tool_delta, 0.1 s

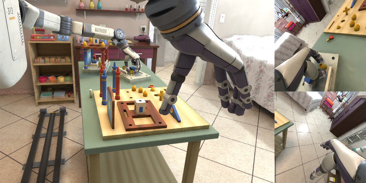R 109 152 325, 0 100 0, 97 0 26, 96, tips 15 -12 123, 21 106 124, 4 106 125, -13 107 122, -28 104 102. L -14 383 1270, -2 100 -4, -97 -1 26, 33, tips 15 -23 124, 24 -71 126, 6 -71 126, -10 -41 66, -21 -39 59. Base. Camera 439, 2 38 93, 100 -5 0

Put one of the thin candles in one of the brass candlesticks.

L500500493500500500499t500500500i500500500m500500500r500500500l500500500 B500500500
